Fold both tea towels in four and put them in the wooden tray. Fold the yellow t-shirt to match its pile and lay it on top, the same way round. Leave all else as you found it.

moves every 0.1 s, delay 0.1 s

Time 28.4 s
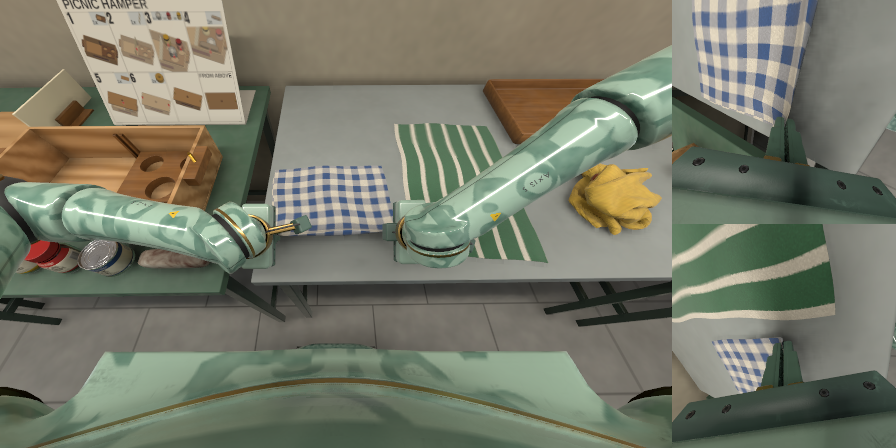C560 R535612309500588548501548412002e589520303 L467612308500588548501548412003e396558287 E500560

hold
L500499500
hold
R500500500501500500510 L500499500500500500510
R500500500501500500509 L500499500500500500509
R500499500500500500500
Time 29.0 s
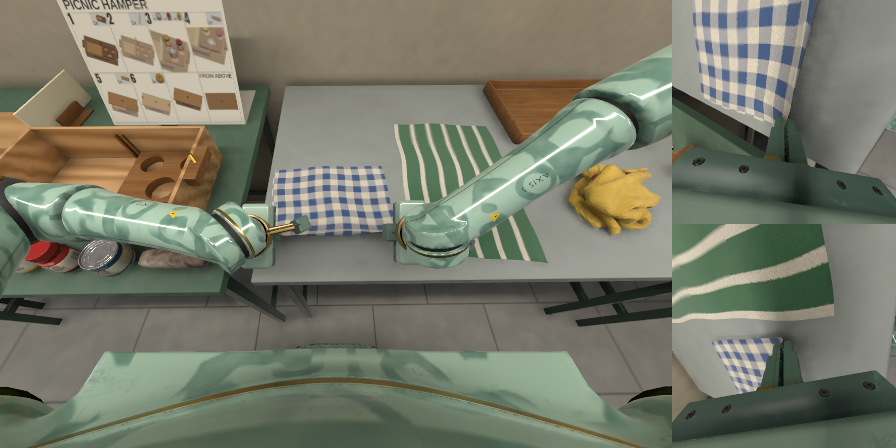C560 R535613309500588548501548412005e589520303 L467612309500588548501548412011e395558287 E500560

hold
R500499499500500500511 L500500499500500500510
R500500499
hold
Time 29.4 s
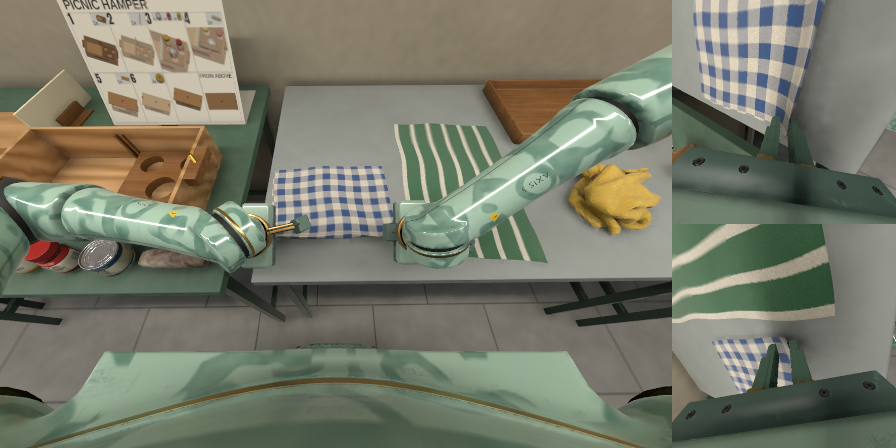C560 R535612309500588548501548412022e589520303 L467612308500588548501548412023e395558287 E500560

hold
hold
hold
R500491497497500500503 L500491497497500500500
R500482494494500500508 L500482494494500500509
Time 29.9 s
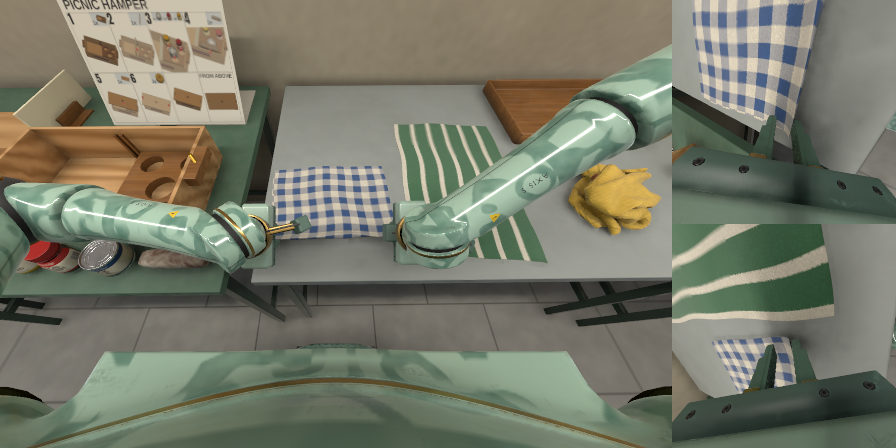C560 R535612309500588547501547412023e589520303 L467611308500588547501547412023e395558287 E500560

R500477494490501500500 L500477494491500500500
R500476496488501500507 L500476497488500501513
R500476501487500500500 L500478501486500501500
R500480504487500501503 L500480503487500500503
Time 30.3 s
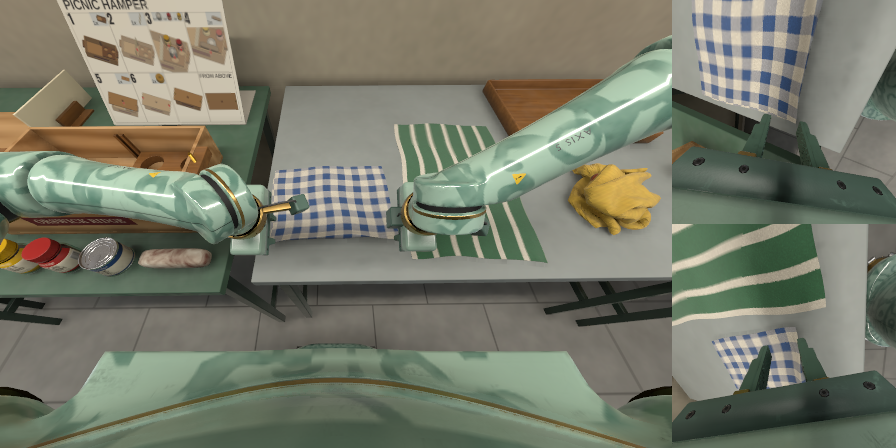C560 R535601307501595531501531405037e596510297 L467600307500595531501531405037e395547291 E500560

R499486504490500501500 L500486504490500500500
R499492504493500500500 L500492504493500500500
L500496503
R500499501499500500500
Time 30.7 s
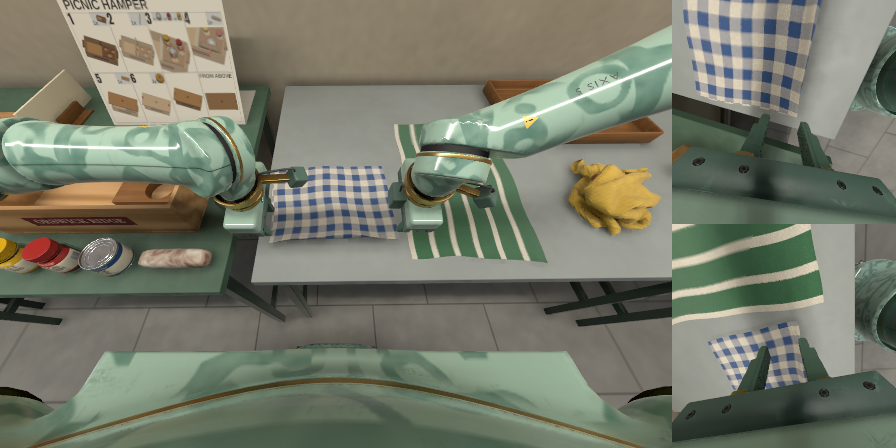C560 R535597309500598520501520402040e598508295 L467596308500598520501520402040e395543292 E500560

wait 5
R500500499
hold
hold
hold
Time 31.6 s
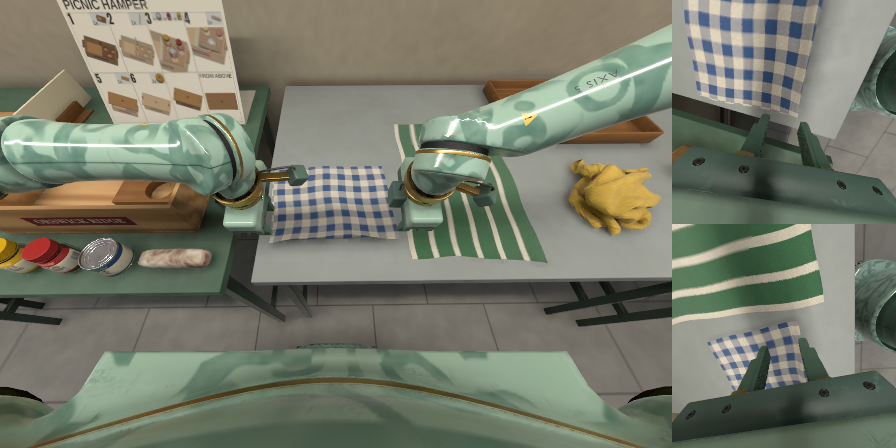C560 R535597309500598520501520402040e598508295 L467596308500598520501520402040e395543292 E500560

R499500508500496500500 L501500499499496499500
R497500517499492499500 L503500499498491499500
R496500525498488498500 L504500500498488499500e506500505
R494499530497485498500e488499505 L505500501498485498500
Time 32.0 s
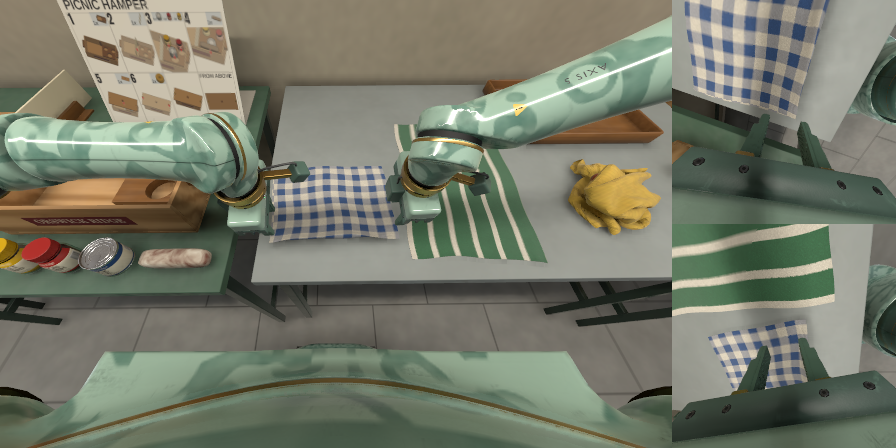C560 R534597316499598518512518402040e597508296 L468596308499598518512518402040e397543293 E500560

R493499531497484498500e488499506 L506500500497484498500
R493500531498484498503e487501507 L507499499497484498503
R492501529498484498500 L508500499497483498500
R492500528498483498500 L508500500497483498500
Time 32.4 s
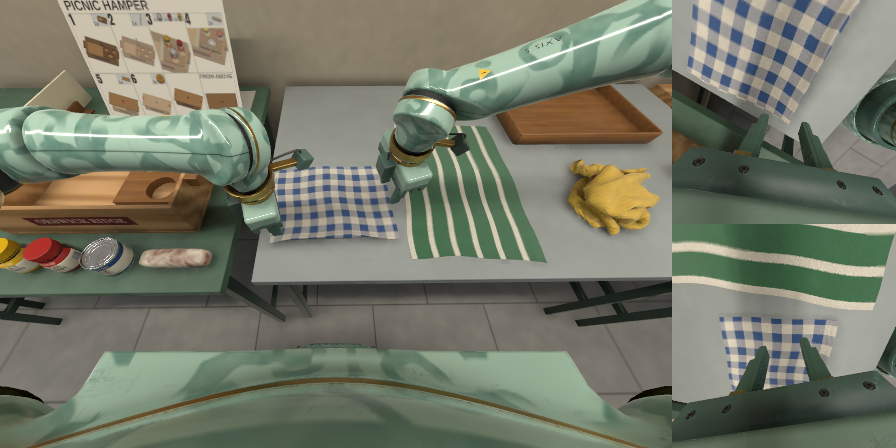C560 R531598328499599513533513407043e592509299 L471597309499599514534513407043e399542295 E500560

R491499526498483498500 L508500500497484498500
R490500523498484498500 L509500499497484498500
R489501520498484498500 L510500500498484498500
R489501518497483498500 L510501500497484498500
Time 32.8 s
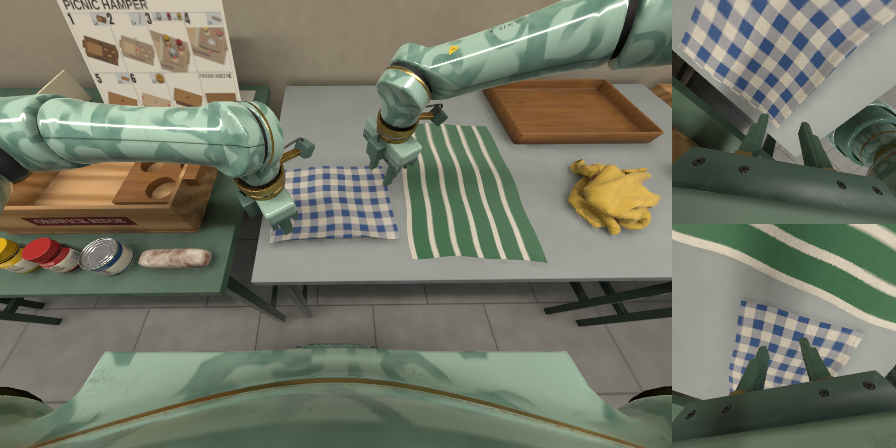C560 R526598339499600509556508417043e585511302 L475597309499600509557508418043e403540297 E500560

R488501515497483498500 L510501500497484498500
R487501513498484498500 L510500500498484498500
R486501510499484499500 L511501500498484499500
R486502509500483499500 L511502500499484500500
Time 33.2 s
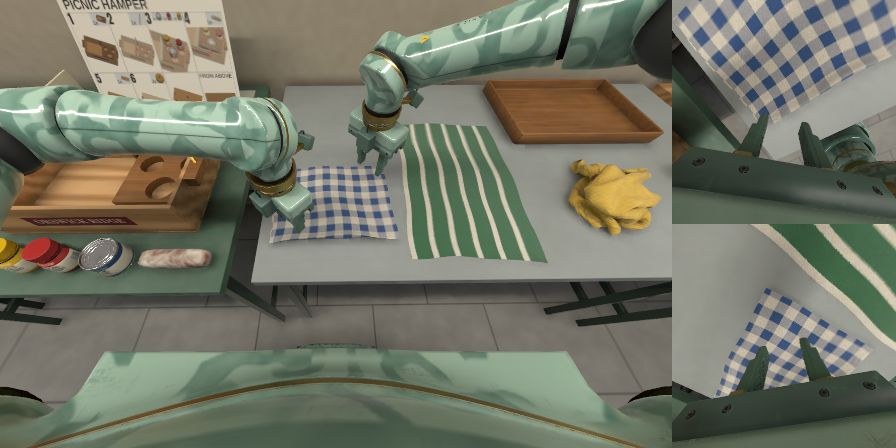C560 R520599346500600504577503436043e575515306 L480598309500600505577503437043e408538300 E500560

R485504509500483499500 L512504500499484500500
R484505508499483500500 L513505500499483499500e513503505
R484506508499484500500 L514506501499483499500e513505505
R484508507500484499500 L515507501499484499500
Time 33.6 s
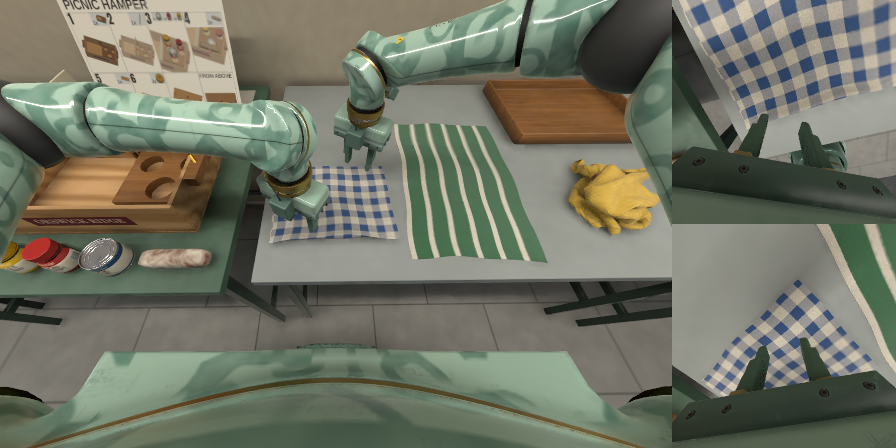C560 R513601350500600502591501458043e567519307 L486600309500600503591502459043e414538303 E500560

R484508507500483499500 L515509501499484500500
R483509507499483500500 L515510500500484500500
R482510506499484500500 L516511500500484499500
R482511506500484500500 L517511500499483499500
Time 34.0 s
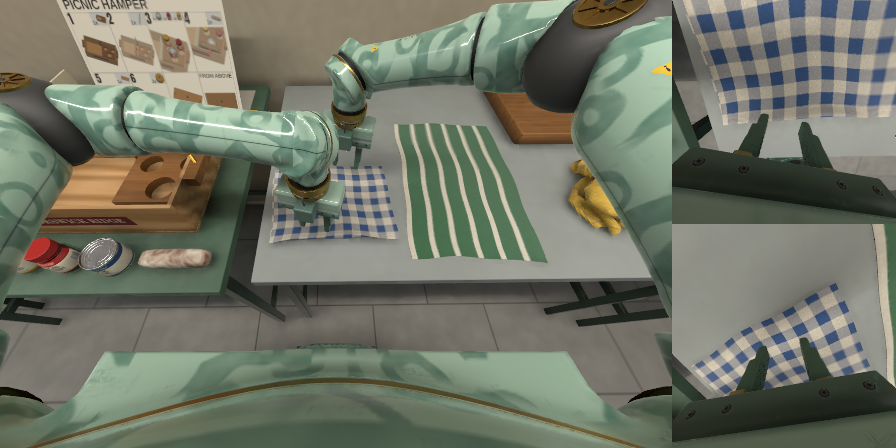C560 R505606353500600501598500482043e557525308 L493604310499600502598501482043e421540305 E500560

R481511505500483499500 L517511501499483500500
R482511505500484499500 L517512501499484500500
R486508503500488500500 L513509501500488499500
R491505501500492500500 L509505500500492499500
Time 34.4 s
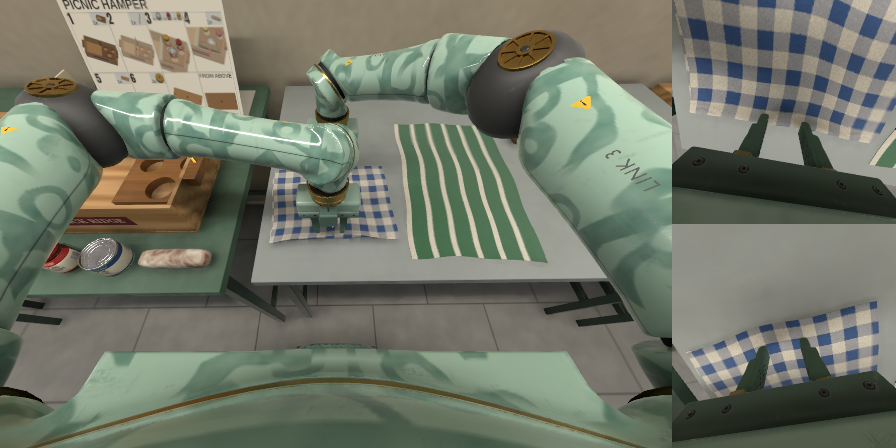C560 R498610355500600500600500504043e548531307 L499609310500600500600500504043e428541306 E500560

R496502500500496500500 L505502499
hold
hold
R500499500
L500500500
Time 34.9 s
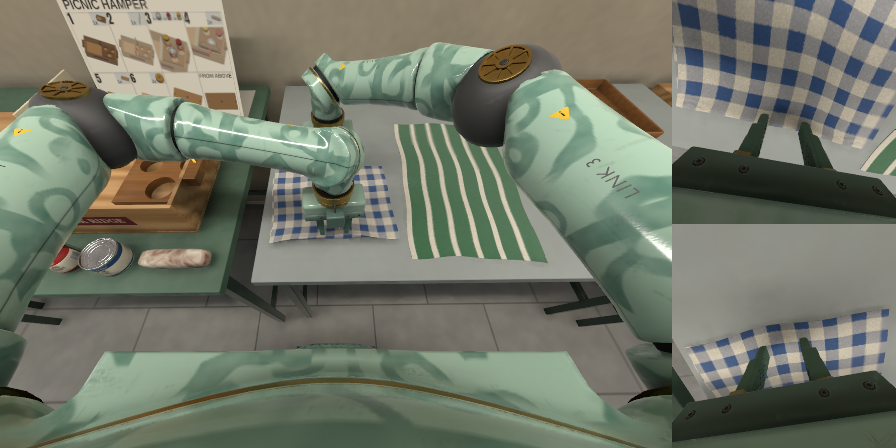C560 R497611355500600500600500509043e545533306 L501610310500600500600500509043e430542306 E500560

R500502500 L500503500
R500506500 L500505500
R500509500 L500508501
R499509499 L500510501
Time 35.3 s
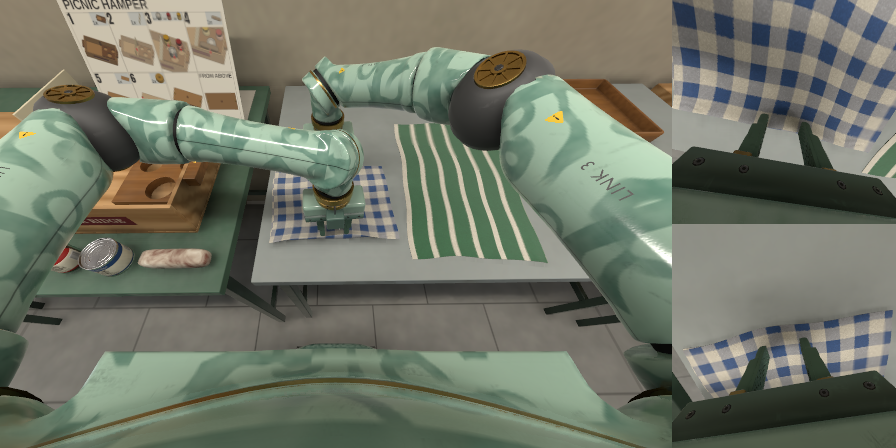C560 R497613355500600500600500509043e545534306 L501612311500600500600500509043e430543306 E500560

R499508499 L500508500
R500505500 L500505500
R500502500 L500502500
hold
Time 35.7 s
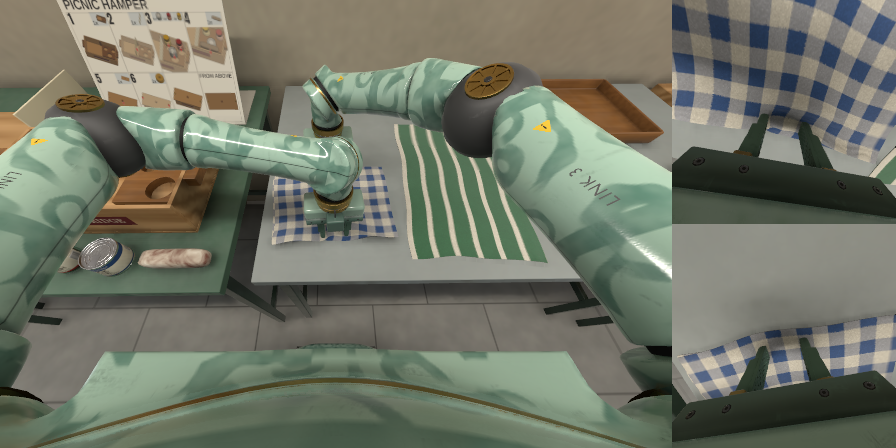C560 R497616356500600500600500509043e544537306 L501615311500600500600500509043e430545306 E500560

hold
hold
R500502499500500500492 L500501500500500500492
hold
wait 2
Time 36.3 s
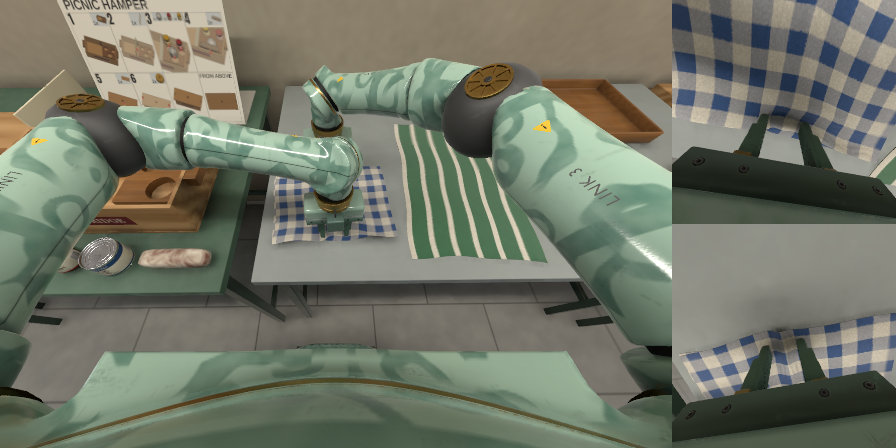C560 R496616355500600500600500509035e544537306 L501615311500600500600500509042e430545306 E500560

hold
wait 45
R500502500500500500490 L500501500500500500490
hold
hold
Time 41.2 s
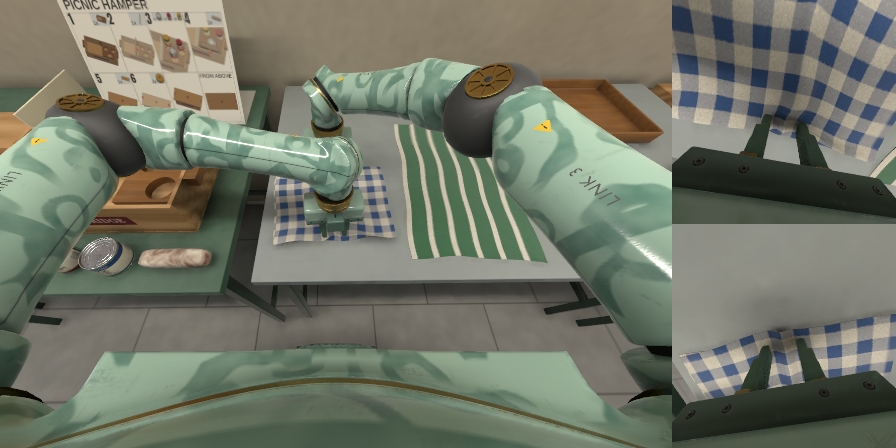C560 R496616356500600500600500509026e544537306 L501615311500600500600500509026e430545306 E500560

hold
R501502499500500500492 L500501500500500500492
hold
R500502500
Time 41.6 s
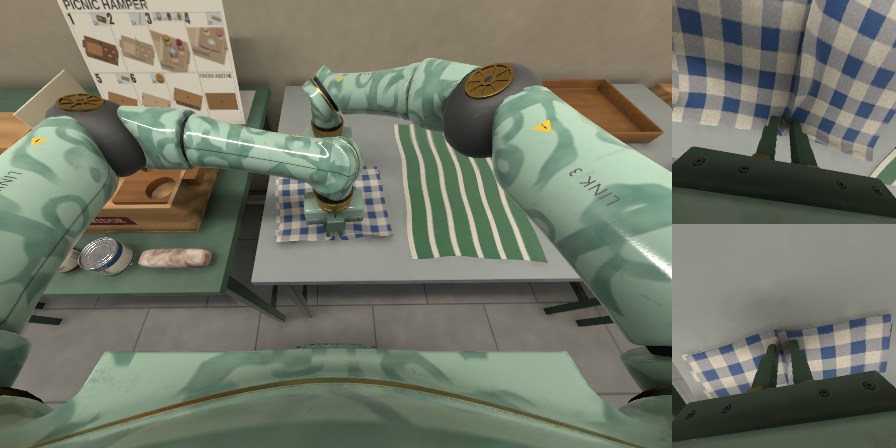C560 R497616355500600500600500509018e544536306 L501615311500600500600500509018e430545306 E500560

hold
hold
hold
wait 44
R500502500500500500491 L500501500500500500491
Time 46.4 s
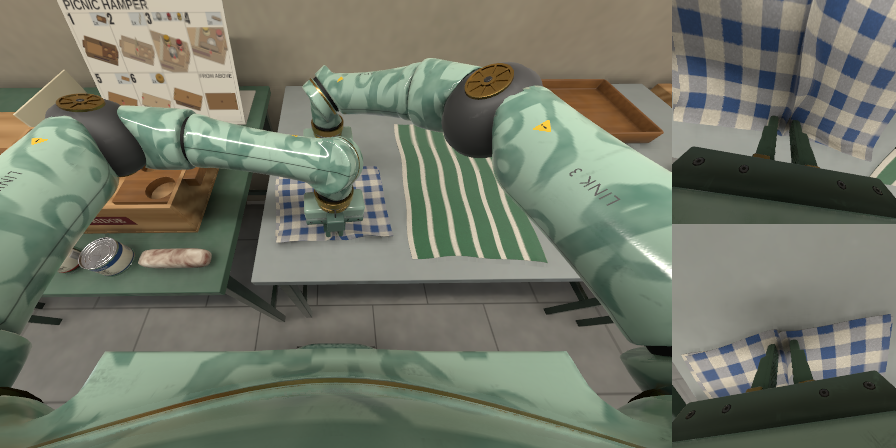C560 R497616356500600500600500509018e544537306 L501615311500600500600500509018e430545306 E500560

hold
hold
hold
R500502499500499500495 L500501500500500499495
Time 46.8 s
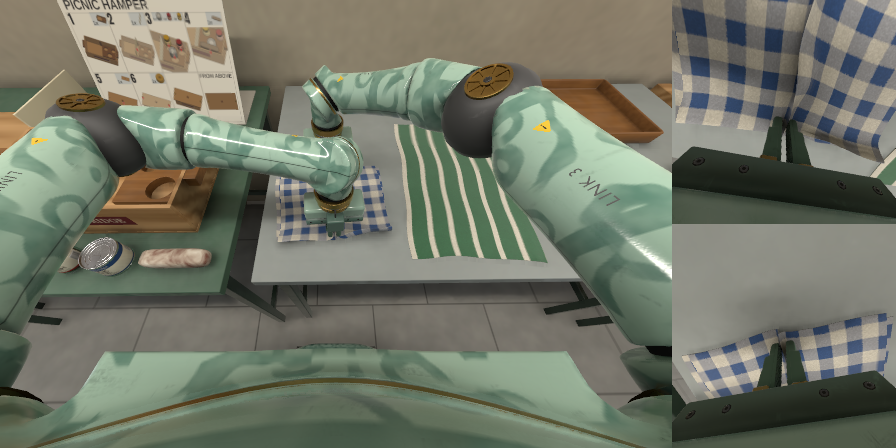C560 R496616356500600500600500508008e544537306 L501615311500600500600500509008e430545306 E500560

hold
hold
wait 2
R500502499500500500490
hold
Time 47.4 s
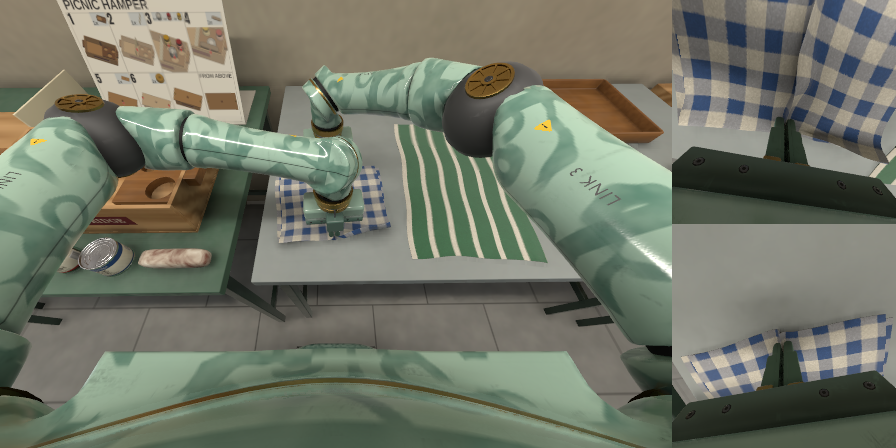C560 R496616355500600500600500509002e544536306 L501615311500600500600500509003e430545306 E500560

hold
R500497500 L500497500
R500492500 L500492500
R500486500 L500486500
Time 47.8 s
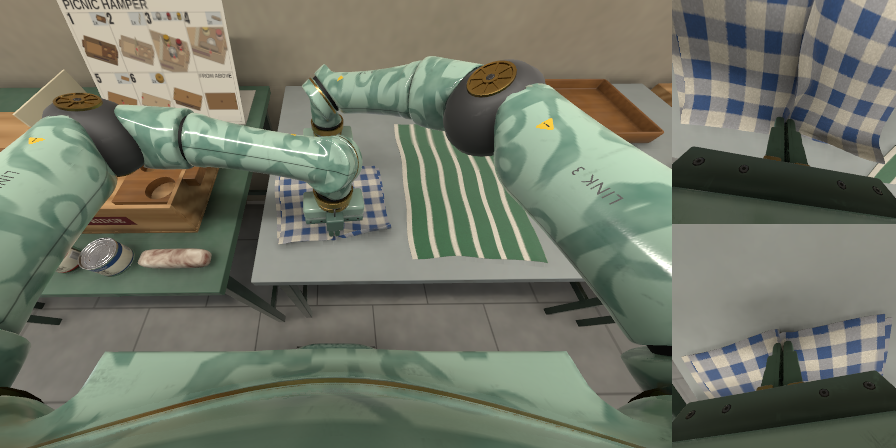C560 R497614355500600500600500509002e544535306 L501613311501600500600499509002e430544306 E500560

R500483499 L500483499
R500481500 L500482499
R500482501 L500483499e500491501
R500486500 L500486500e500493501
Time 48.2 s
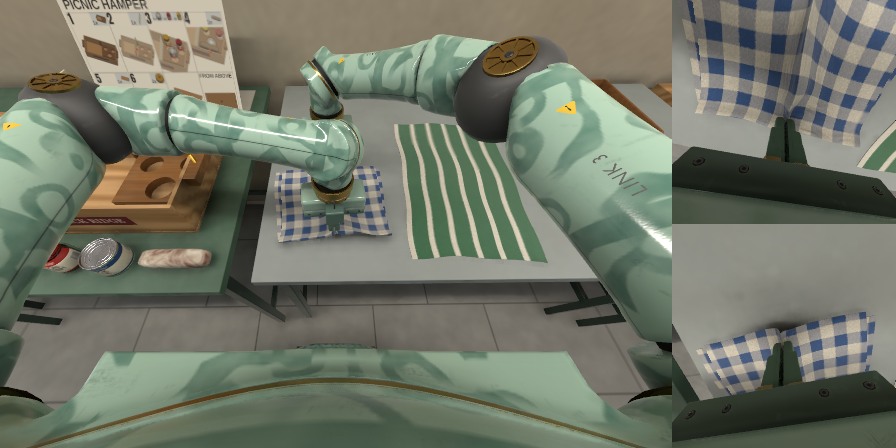C560 R496607356500600500600500509002e545530306 L501606311501600500600499509002e429539307 E500560

R500491499 L500491500e500495500
R500495500 L500495499
L500498499
hold
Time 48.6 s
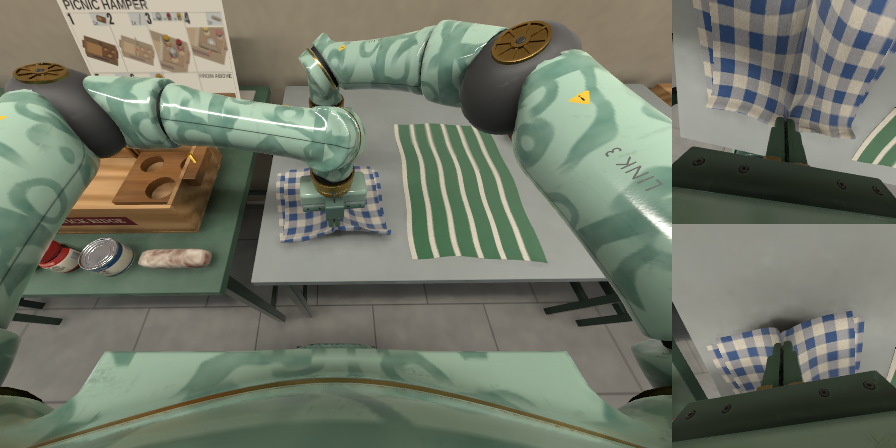C560 R496604356500600500600500509002e546529307 L501603311500600500600500509002e429538307 E500560

hold
hold
hold
R501504499 L500504499
R501509498 L500509499
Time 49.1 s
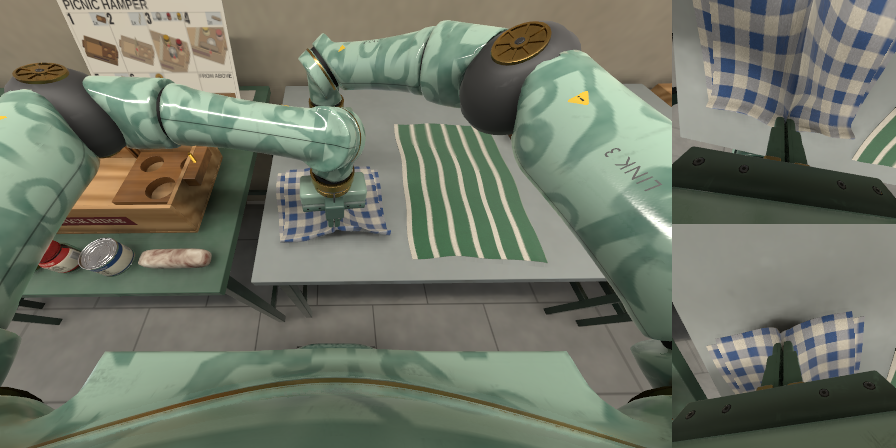C560 R496605356500600500600500509002e546529306 L501603311500600500600500509002e429538307 E500560

R500513498 L501513499
R500516498 L500515498
R500517497 L500516498
R500516497 L500516498
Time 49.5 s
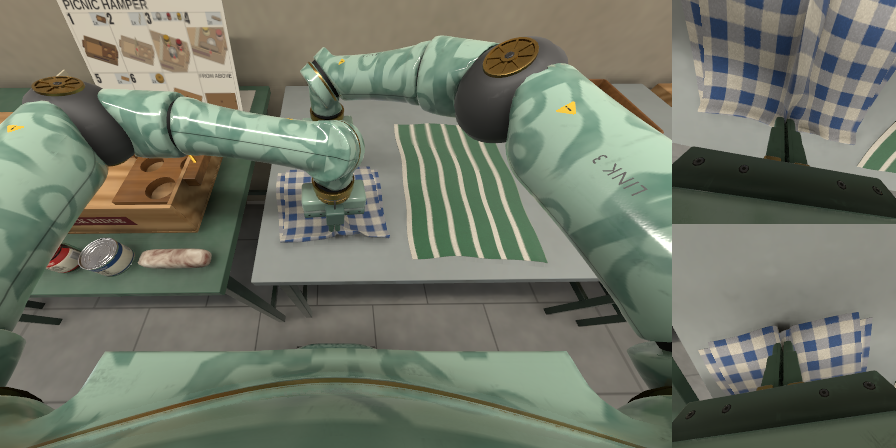C560 R497610355500600500600500509002e545532306 L501609311500600500600500509002e430541306 E500560

R500513498 L500513499
R500510498 L500508499
L499507500
hold
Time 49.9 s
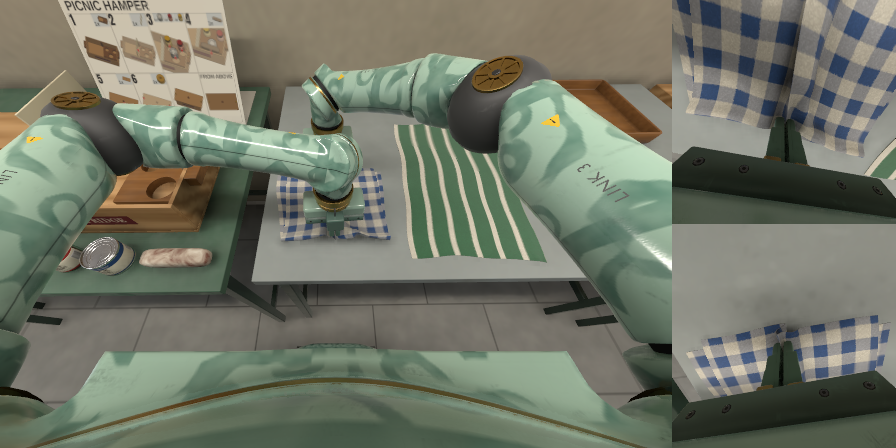C560 R496616354500600500600500509002e545536307 L501614311501600501600499509002e430545306 E500560

R501502501
hold
L500503498
R501502501500500500510 L500503498499500501510
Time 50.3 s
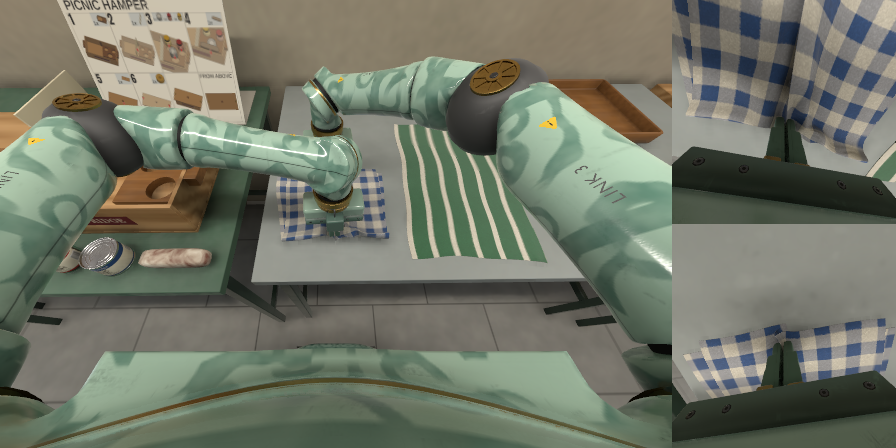C560 R496616354500600500600500509002e545536307 L501614311501600501600499509002e430545306 E500560

R501502501500500500507 L500503498499500501507
hold
hold
R500501500500500500508 L499500500500500500508
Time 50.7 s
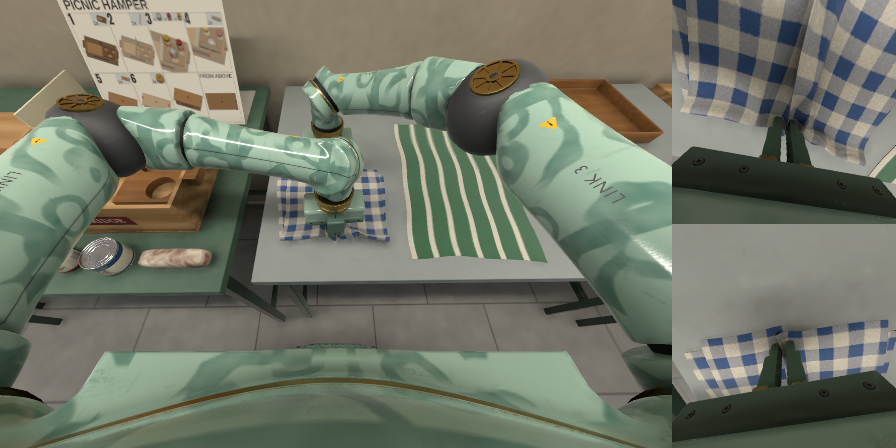C560 R497616354500600500600500509008e545536307 L501615311500600500600500509009e430545306 E500560

hold
hold
hold
R501501500500500500509 L500500500500500500509
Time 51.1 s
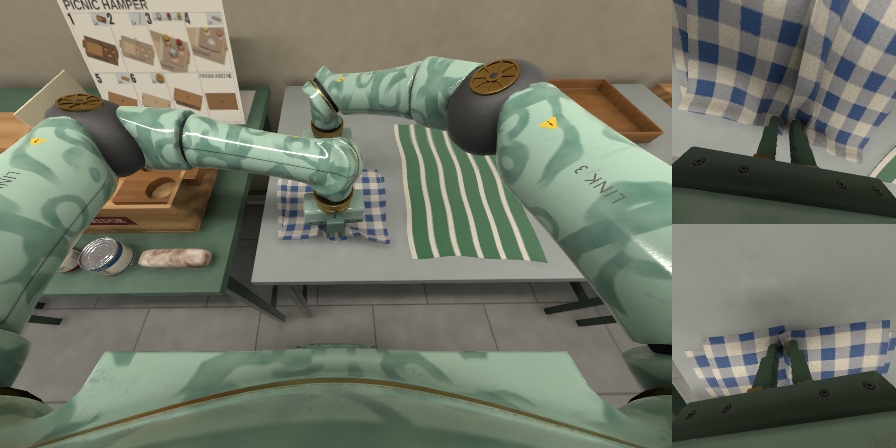C560 R496616354500600500600500509016e545536306 L501615311500600500600500509017e430545306 E500560

hold
R501501500500500500508 L500500500500500500508
hold
R500501500500500500509 L500500500500499500509
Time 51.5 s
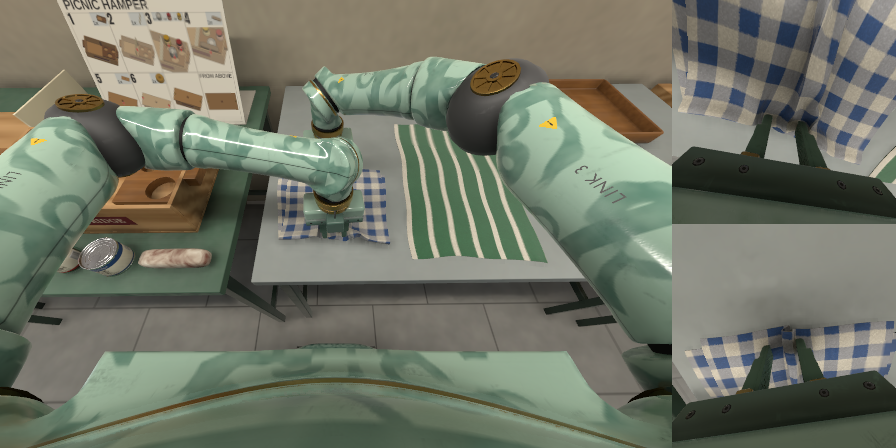C560 R497616354500600500600500509033e545536306 L501615311500600500600500509034e430545306 E500560

hold
L500500499500500500500
hold
L500500500
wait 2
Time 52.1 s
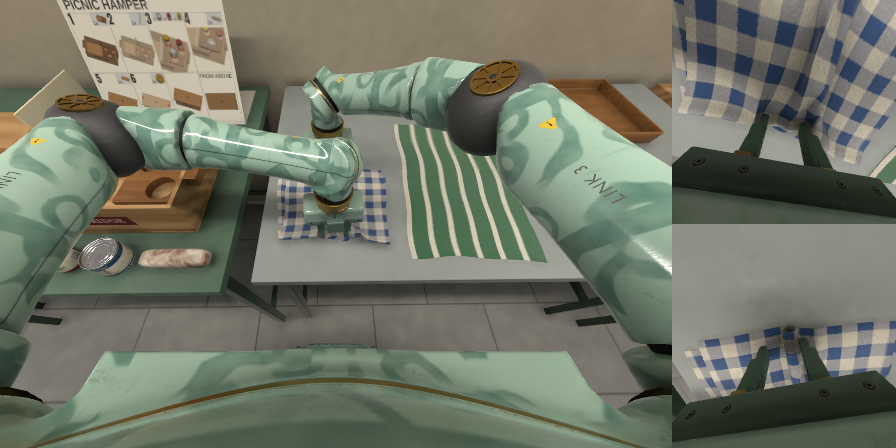C560 R497616354500600500600500509042e545536306 L501615311500600500600500509042e430545306 E500560

hold
hold
hold
L500501500
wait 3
R500498500 L500498500
R500495499500500500504 L500495501500500500504
R500495499 L500495501
R500496499500500500513 L500497501500500500518
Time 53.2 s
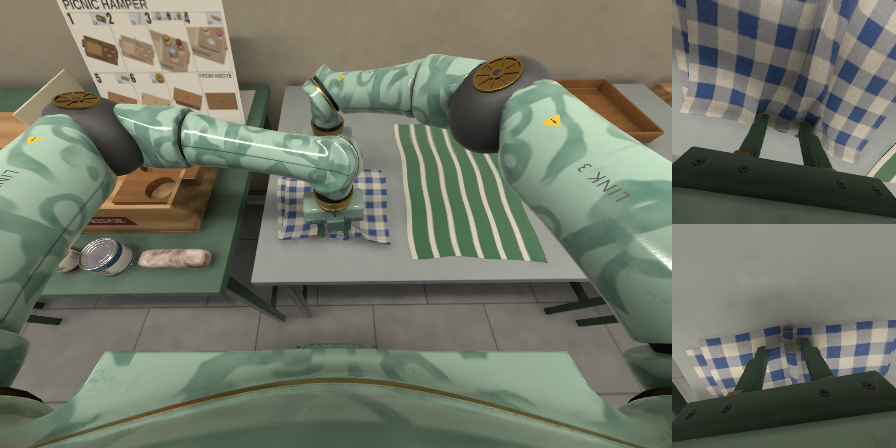C560 R497615354500600500600500509046e545535306 L501614311500600500600500509047e430545306 E500560

R500498498 L500498503
R500499498 L500499504
hold
L500500500
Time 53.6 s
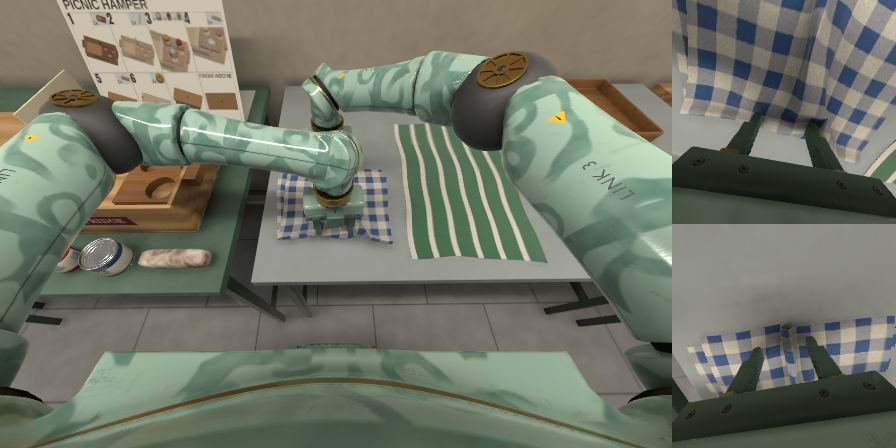C560 R497614354500600500600500509059e546534307 L501613312500600500600500509061e430544306 E500560

L500500500
hold
R500500499
R500503499 L500503499
R500506499 L500506499
R500507500 L500507500
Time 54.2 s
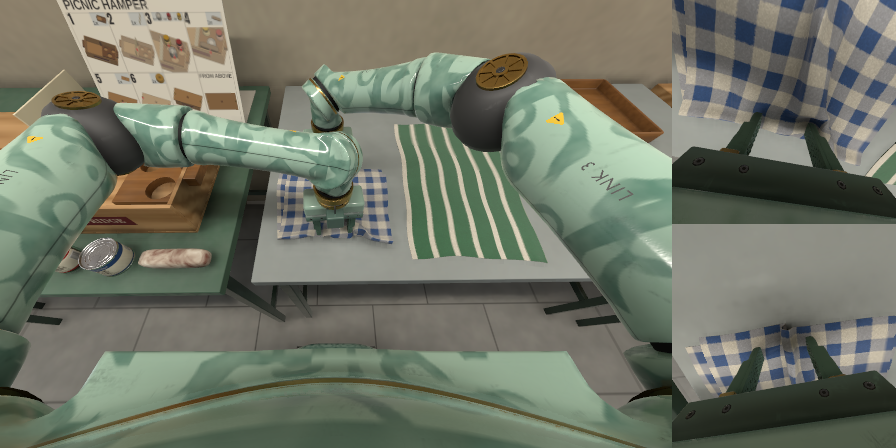C560 R497615354500600500600500509059e546535307 L501614312500600500600500509061e430545306 E500560

R500506500 L500506500
L500505499
R500506500 L500505500
hold
hold
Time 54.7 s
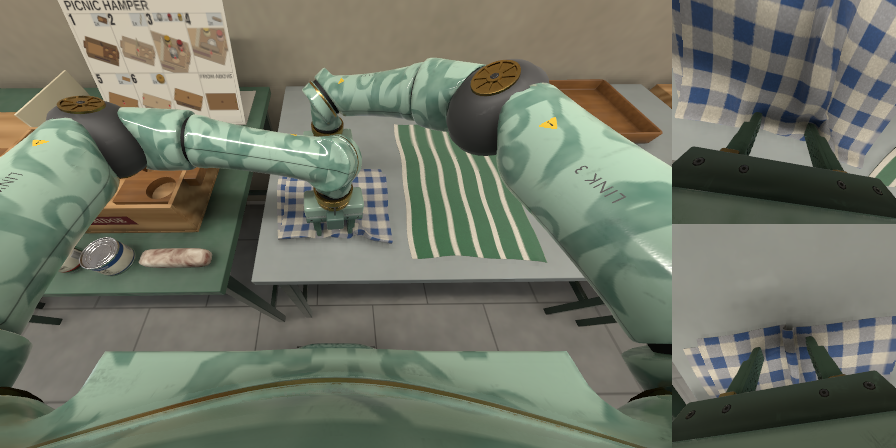C560 R496616354500600500600500509059e545536307 L501615313500600500600500509060e430546307 E500560

R500506500500500500506 L500505500500500500505
R499505500500500500512 L500505500500500500511
hold
R499505499500500500506 L500504500499500500507
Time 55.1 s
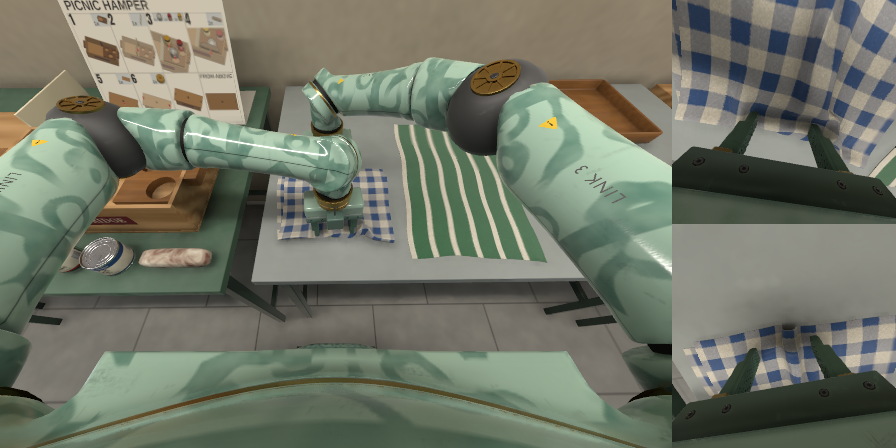C560 R496616354500600500600500509071e545536307 L501615313500600501600500509070e430546306 E500560

R498505499
R498504499499500500506 L499504500500500500507
R498504499
R498504499500500500506 L499504500500500500506
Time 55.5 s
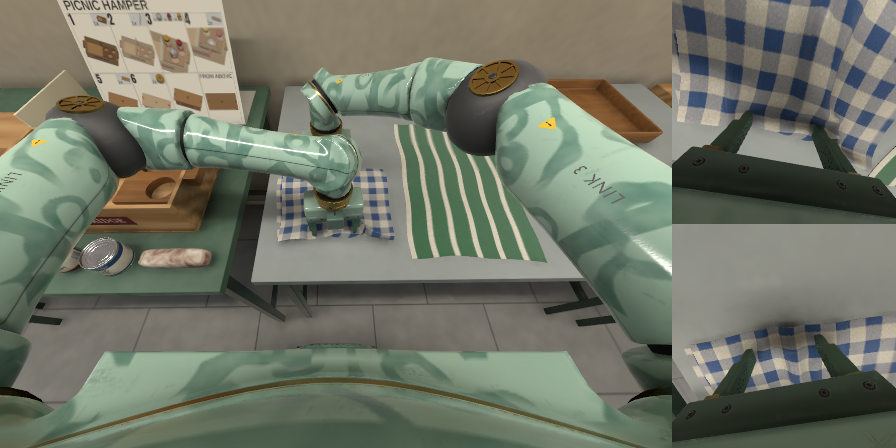C560 R496616354500600500600500509082e544536307 L501615313501600500600499509082e430546306 E500560

R497504499 L499503500
R497503500500500500506 L499503500500500500507
hold
R498503499 L499503500
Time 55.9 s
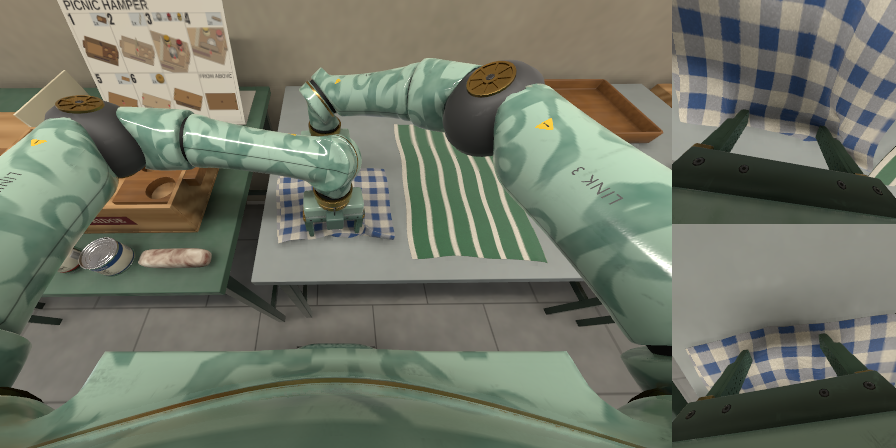C560 R495616354500600501600500509094e544536306 L501615313501600500600499509094e430546306 E500560

hold
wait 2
R499498499499499500500 L499498500500499501500
R499493499 L499493500
R500491499500499500500 L500491500500499500500
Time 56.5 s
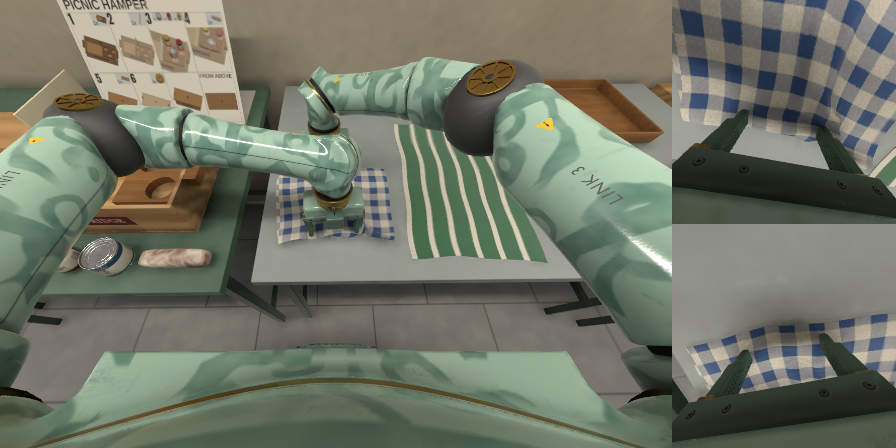C560 R495615353500600500600500510094e544535306 L501614312500600500600500509095e430544306 E500560

R502492498500499500486 L500492499500498500490
R503496498 L501496499500499500490
R505498499500500500484 L503499500500500500480
R508499499 L507500500
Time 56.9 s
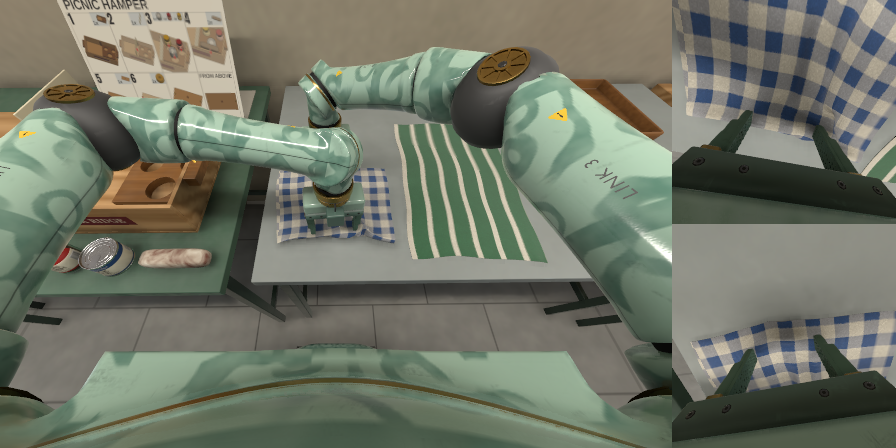C560 R496613353500600500599500511064e546533307 L501612312500600500599500511076e431543306 E500560

R509500498 L509499499
R506500497 L506499499
hold
hold
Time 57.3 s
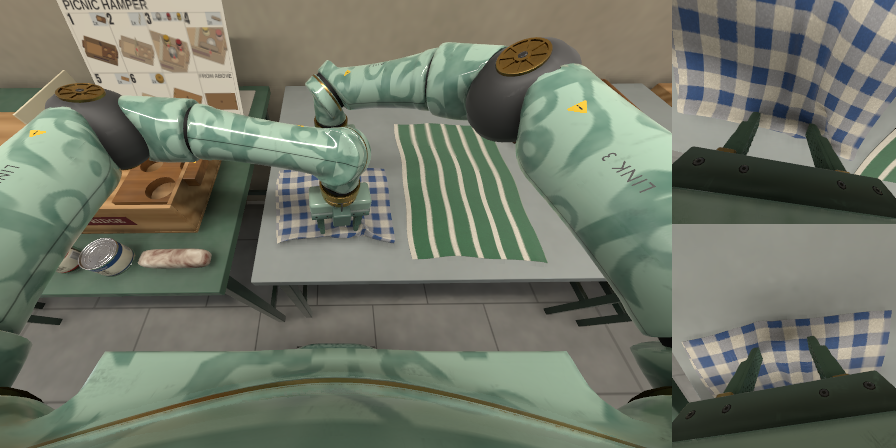C560 R499613353500600500599500511064e549532307 L504612312500600500599500511065e433543307 E500560

hold
hold
hold
R500505500 L500505499
R500510500 L500509499
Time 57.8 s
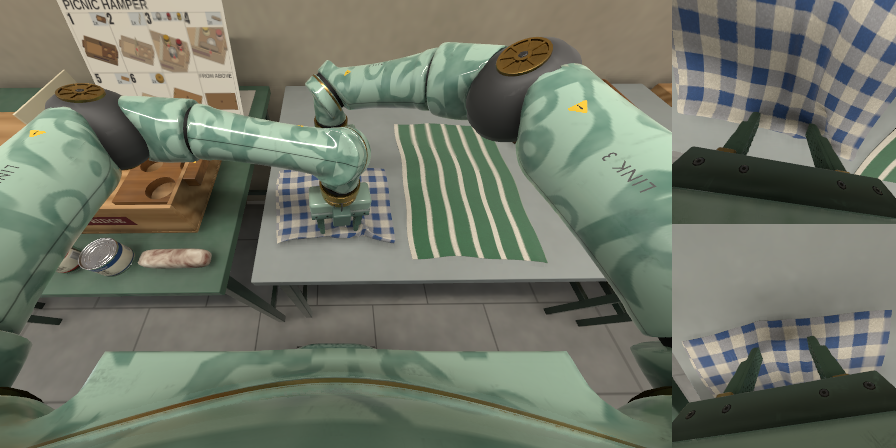C560 R499613353500600500599500511064e549533307 L504612312500600500599500511065e433543307 E500560

R500511500 L500511500e500512498
R500510500 L500510500
L500506499
R501507499
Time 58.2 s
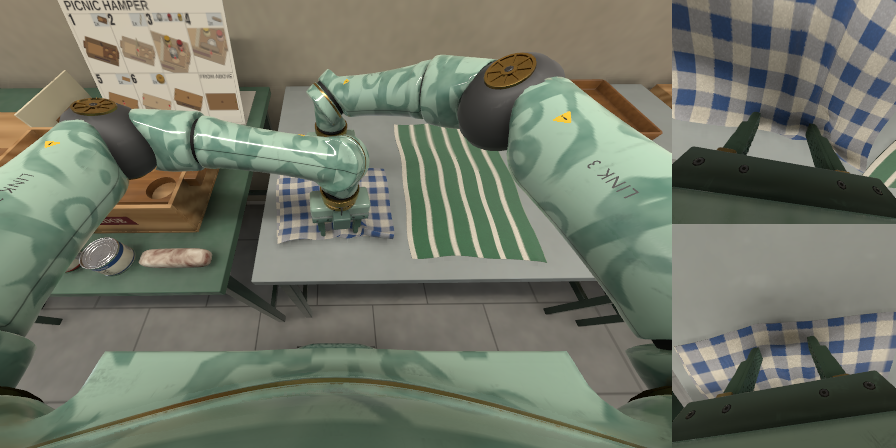C560 R499616354500600500599500511064e548535308 L504615313500600501599500511065e433547307 E500560

hold
hold
hold
R500507499500500500494 L499506499499500500494
hold
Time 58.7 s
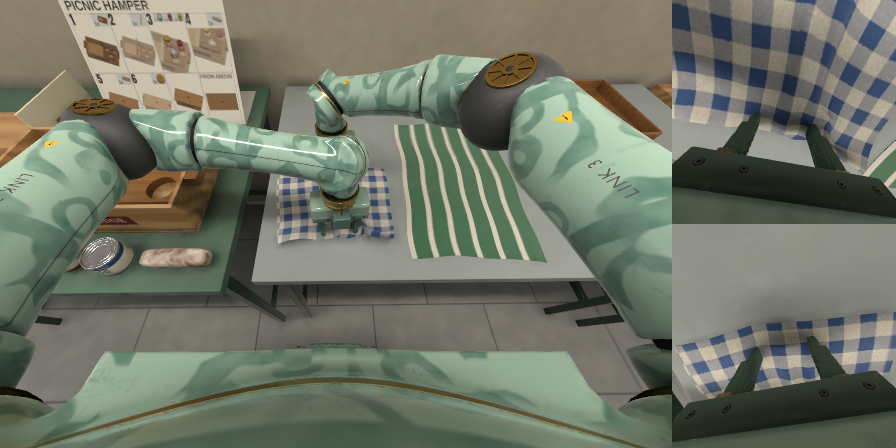C560 R498616353500600501599500511058e548535308 L504615313501600500599499511059e433547307 E500560

hold
hold
R501507500499500500494 L500506500500500501494
hold
hold
